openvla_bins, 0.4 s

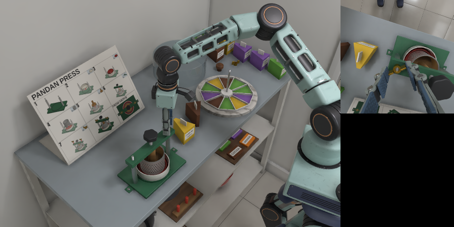R -9 41 1289, 0 72 69, -17 68 -71, 42. Base. Camera 1941, 0 -72 -69

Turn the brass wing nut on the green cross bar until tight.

129 128 128 128 146 145 60 128 128 128
